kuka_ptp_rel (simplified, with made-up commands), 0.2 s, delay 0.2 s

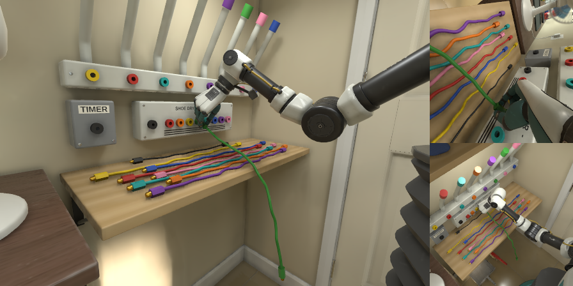R joints 49 25 82 35 -89 -81, 647 -409 893, 43 -44 -79, 42 87 -26, 2, tips 17 36 123, 16 60 125, 6 45 62, -10 44 56, -22 42 50. Torso joints 255. Base. Camera 328 265 979, 37 -91 -20, -92 -38 3

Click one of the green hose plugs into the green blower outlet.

PTP_REL {A1 -0.26, A2 0.11, A3 0.53, A4 0.11, A5 -0.18, A6 0.24}
GRIP(0.0)
